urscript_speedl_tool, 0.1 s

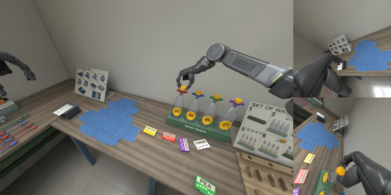R 212 301 513, 0 100 -1, -73 0 68, 24, tips 15 27 124, 24 65 125, 6 65 125, -10 43 56, -22 42 51. L -430 166 304, -1 100 1, 6 1 -100, 86, tips 15 4 125, 23 -97 126, 6 -97 125, -10 -40 66, -22 -39 60. Base. Head 0 36. Camera 647, 0 59 81, 100 0 0

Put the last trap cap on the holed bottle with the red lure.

speedl(in_tool([-0.141, 0.089, 0.041, 0.00, 0.00, 0.00]), a=5) # right
rq_move(230) # right
set_thumb([0.000, 0.000, 0.000]) # right
set_index([0.000, 0.000, 0.000]) # right
set_middle([0.000, 0.000, 0.000]) # right
set_ring([0.000, 0.000, 0.000]) # right
set_little([0.000, 0.000, 0.000]) # right
speedl(in_tool([0.201, -0.059, 0.069, 0.32, -0.15, 0.52]), a=5) # left
rq_move(28) # left
set_thumb([0.000, 0.000, 0.000]) # left
set_index([0.000, 0.000, 0.000]) # left
set_middle([0.000, 0.000, 0.000]) # left
set_ring([0.000, 0.000, 0.000]) # left
set_little([0.000, 0.000, 0.000]) # left
set_base([0.000, 0.000, 0.00])
set_head([0.00, 0.00])
